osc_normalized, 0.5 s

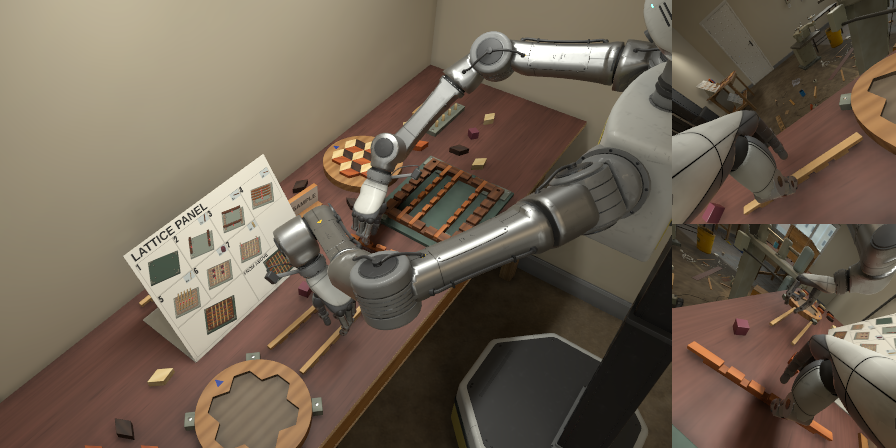R 560 212 847, -1 5 -100, -15 99 5, 13, tips 15 30 135, 17 73 135, 7 47 80, -11 44 71. L 453 496 857, -5 0 -100, 100 0 -5, 15, tips 15 -29 134, 17 -73 135, 7 -46 80, -11 -43 71. Base. Camera -44 1077 1966, 45 -54 -71, -78 -62 -2

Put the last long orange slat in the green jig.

[0.000, -0.007, -0.158, 0.000, 0.000, 0.000, 1.00, 0.010, 0.044, 0.000, 0.001, -0.052, 0.002, 0.000, 0.000, 0.000, 0.000, 0.000, 0.000, 0.000, 0.000, 0.000, 0.000, 0.000, 0.000, 0.72, 0.000, 0.000, 0.000, 0.000, 0.000, 0.000, 0.000, 0.000, 0.000, 0.000, 0.000, 0.000, 0.000, 0.000, 0.000]
